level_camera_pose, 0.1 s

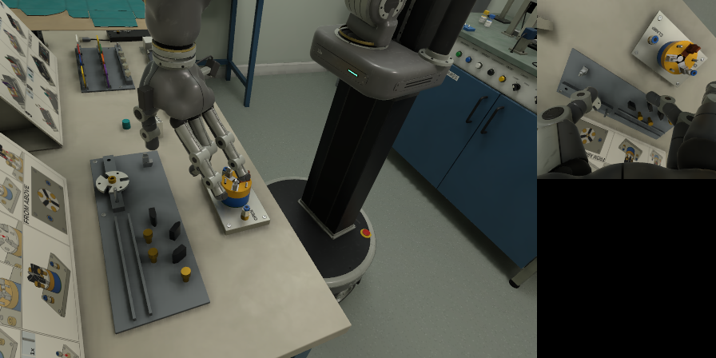R -101 406 486, 0 100 0, 83 0 -56, 82, tips 0 -62 176, 30 125 157, 0 44 175, -30 125 157. Base. Camera 1357, 11 66 74, 99 -16 0
R475601372500600500583500444082t500500500i500500500m500500500r500500500 B500500500

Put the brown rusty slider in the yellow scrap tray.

R481601372500600500577500436063t500510500i500499500m500488486r500500501
